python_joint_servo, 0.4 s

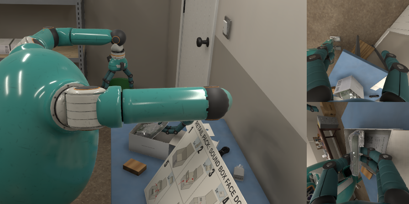R joints 94 51 -97 84 -30 60 -101, 431 -38 113, -39 63 -67, 41 -53 -74, 6, tips 0 -12 144, 12 11 145, -12 10 145. L joints 57 75 -41 108 85 -94 -136, 437 330 121, 0 -1 -100, 100 2 0, 118, tips 0 68 146, 12 -67 147, -12 -67 147. Torso joints 472. Base. Camera -297 -1015 834, 51 73 -46, 83 -55 4
right.servo_j([1.642, 0.891, -1.688, 1.473, -0.517, 1.046, -1.759])
right.gripper.move(0.006)
right.move_thumb(0.000, -0.012, 0.144)
right.move_index(0.012, 0.011, 0.145)
right.move_middle(-0.012, 0.010, 0.145)
left.servo_j([0.993, 1.305, -0.715, 1.883, 1.475, -1.638, -2.365])
left.gripper.move(0.118)
left.move_thumb(0.000, 0.068, 0.146)
left.move_index(0.012, -0.067, 0.147)
left.move_middle(-0.012, -0.067, 0.147)
torso.move(0.472)
base.move(0.000, 0.000, 0.000)

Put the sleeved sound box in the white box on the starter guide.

right.servo_j([1.627, 0.883, -1.691, 1.462, -0.531, 1.041, -1.767])
right.gripper.move(0.000)
right.move_thumb(0.000, -0.013, 0.144)
right.move_index(0.012, 0.012, 0.146)
right.move_middle(-0.012, 0.011, 0.145)
left.servo_j([0.992, 1.306, -0.715, 1.883, 1.475, -1.637, -2.366])
